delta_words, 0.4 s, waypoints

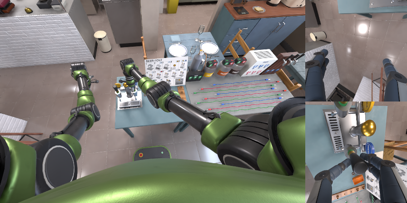R -159 773 531, -3 96 29, -9 -29 95, 20, tips 0 -20 144, 12 17 146, -12 18 147. L -504 772 541, -21 88 43, 5 45 -89, 126, tips 0 75 145, 12 -74 147, -12 -74 147. Base. Head -6 63. Camera 1816, 0 89 45, 100 0 0

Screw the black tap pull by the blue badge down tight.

R left 2 away 1 cw 61 close 14t500515494i500489496m500486495 L right 0 tipaway 0 B500500500 E499500
